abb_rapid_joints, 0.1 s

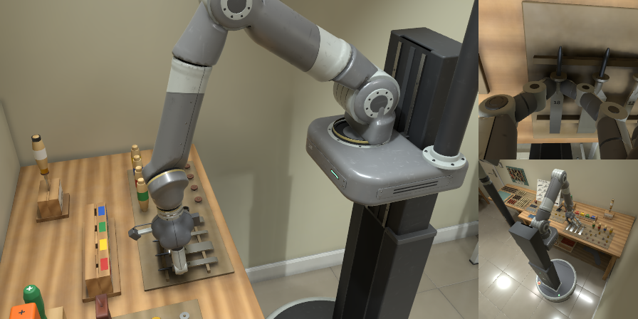R joints 4 49 5 114 -25 24 102, 516 -13 883, -6 -5 -100, -3 -100 5, 3, tips 0 -15 175, 30 122 159, 0 12 178, -30 122 159. Torso joints 916. Base. Camera 631 819 1721, -26 -80 -54, -95 31 1
MoveAbsJ [4.2,49.5,4.8,113.8,-24.5,24.3,101.8], vmax, fine, tool0;
g_MoveTo 2.9;
Set_thumb [0.0,-14.6,175.3];
Set_index [30.3,121.8,159.0];
Set_middle [0.0,11.6,177.9];
Set_ring [-30.3,121.8,159.5];
Set_torso [915.7];
Set_base [0.0,0.0,0.0];

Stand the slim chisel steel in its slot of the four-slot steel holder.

g_MoveTo 0.0;
Set_thumb [0.0,20.4,153.8];
Set_index [30.3,114.1,164.9];
Set_middle [0.0,-39.3,138.9];
Set_ring [-30.3,114.5,165.3];
